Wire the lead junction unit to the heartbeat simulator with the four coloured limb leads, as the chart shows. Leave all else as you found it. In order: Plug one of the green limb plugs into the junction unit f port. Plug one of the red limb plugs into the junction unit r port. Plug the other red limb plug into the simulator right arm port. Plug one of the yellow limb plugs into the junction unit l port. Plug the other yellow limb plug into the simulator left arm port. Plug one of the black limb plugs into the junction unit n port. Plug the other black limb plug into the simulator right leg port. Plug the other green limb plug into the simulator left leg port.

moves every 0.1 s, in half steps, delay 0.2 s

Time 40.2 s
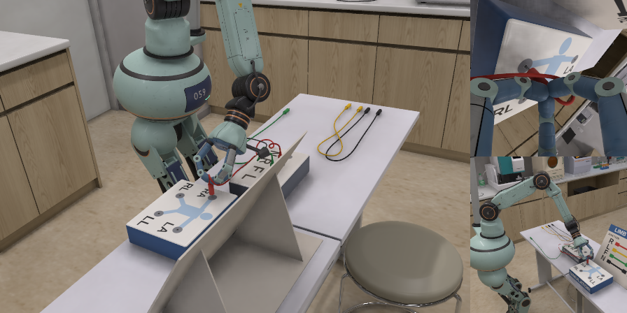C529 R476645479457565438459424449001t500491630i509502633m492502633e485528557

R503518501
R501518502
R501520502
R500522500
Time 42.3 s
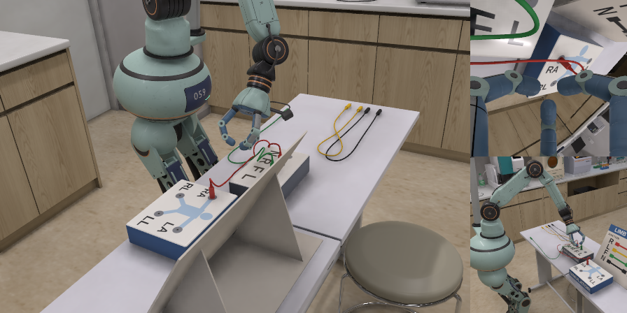C529 R496635506466579449453439436021t500482633i516509633m484509633e491511574

R567498584522500486500
R567498584522498486500
R567500584525498487500
R566502582525498487500
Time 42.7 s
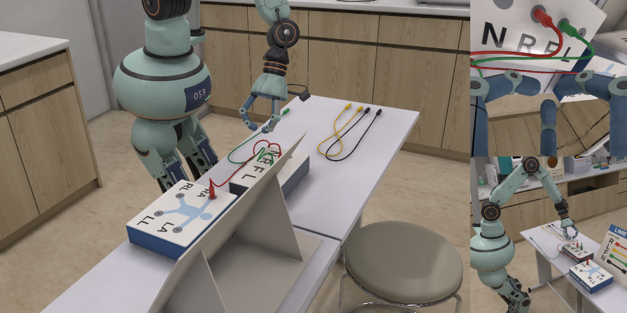C529 R509634523474588460449452429021t500482633i516509633m484509633e493507581

R567504584524498485500
R567506584522500486500
R569508583524500485500
R566510582524498485500
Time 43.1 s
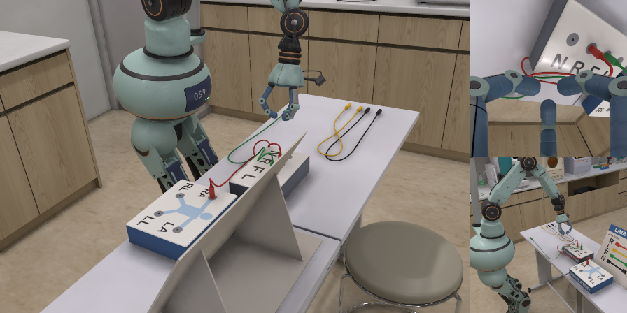C529 R524635542483595475446470421021t500482633i516509633m484509633e495504588

R566512582524498485500
R565512580524498485500
R568514581525498482500
R568516581525498482500
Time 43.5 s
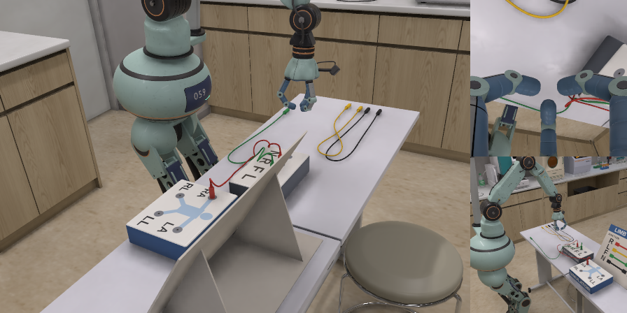C529 R538637560494599491445489417021t500482633i516509633m484509633e499504593

R565518580526498484500
R565518580526498484500
R568518581525498482500
R568520581525498482500
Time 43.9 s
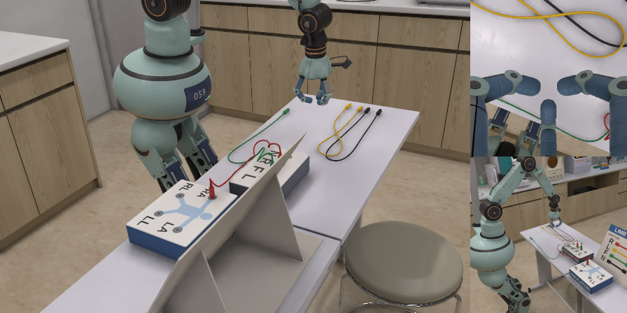C529 R555641581506599511446513417021t500482633i516509633m484509633e505508596

R568518581526498484500
R568518581526498484500
R568518581525498482500
R565522580525498482500
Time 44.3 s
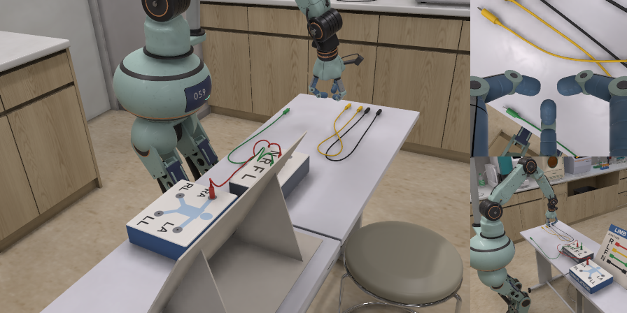C529 R568644597516595527450531419021t500482633i516509633m484509633e510512598

R562534577524500485500
R555546572520500486500
R538556553513500490500
R519558533506500495500
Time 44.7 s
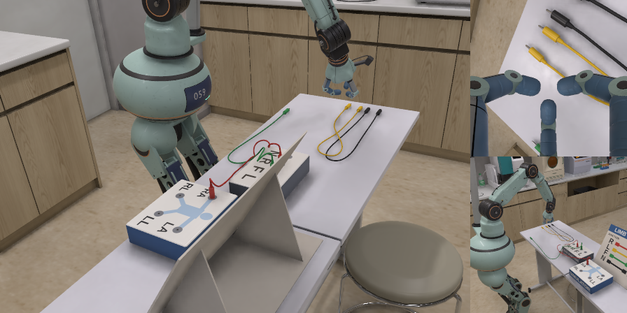C529 R581650615525587542455549426021t500482633i516509633m484509633e518522602

R507540516
hold
hold
hold
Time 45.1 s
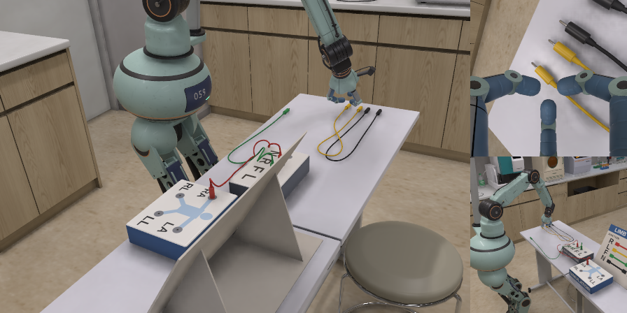C529 R585659622528584546456554428021t500482633i516509633m484509633e524532604

R497520512501506497500
R496538524501512497500
R496538520502510499500
R498528510
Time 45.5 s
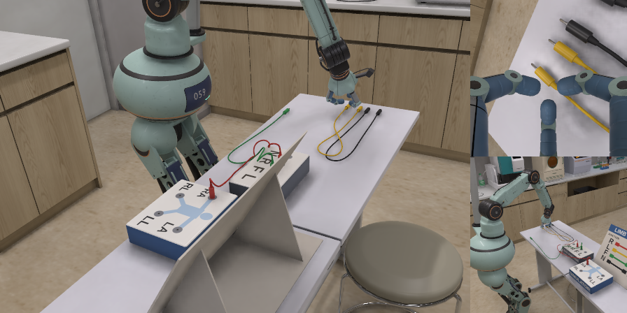C529 R585662624530584546455555430021t500482633i516509633m484509633e525533604

R500520504500500500500
R503514503t500506500i495497500m504498500
R501510502
R498508501m504498500
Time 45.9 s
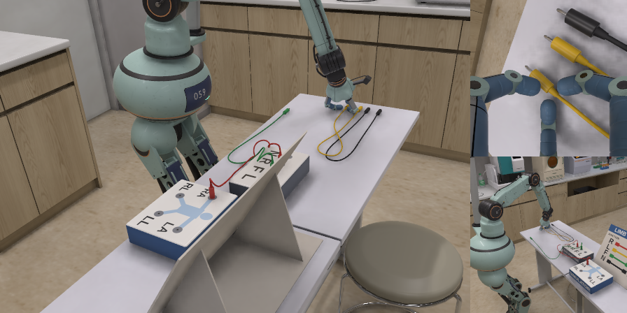C529 R585668626531584545453555431020t500482633i516509633m484509633e527538605

R498510501t500499500i495497500m505498500
Rt500499500i495497500m505498500
R500510500i495497500m504498500
Ri499500499m505498500
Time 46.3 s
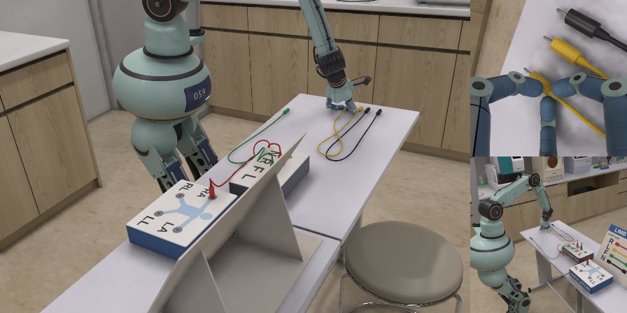C529 R585668626532583545453555431010t500484632i510506633m489505633e527539605

R501504502t500502499i496499497m504500498
R501498502t500504498i494498495m505499496
R501490502m505499496
R498480501t500503499
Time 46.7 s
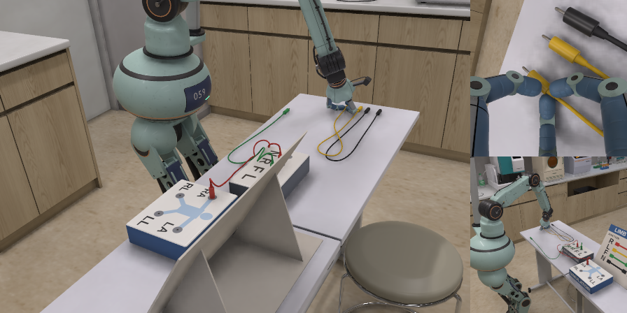C529 R585669626532584545453555431009t500484632i510504633m490504633e527539605

R496470495t500503499i493497496m506498496
R496462491m507498496
R492460488t500503499i492496495m508497495
R490462487t500503499i491496494
